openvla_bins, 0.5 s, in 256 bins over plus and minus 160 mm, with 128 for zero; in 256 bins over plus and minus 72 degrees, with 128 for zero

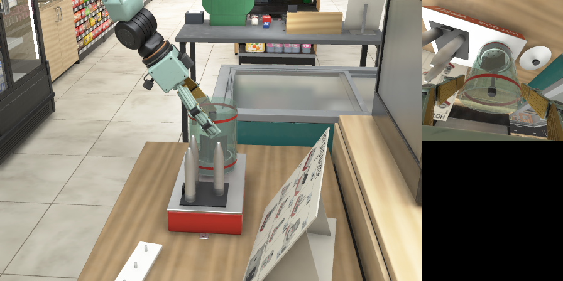R 6 -53 1487, 60 71 36, -6 -41 91, 160. Camera 774, -1 -91 -41

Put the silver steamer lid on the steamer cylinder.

80 70 99 128 128 128 174
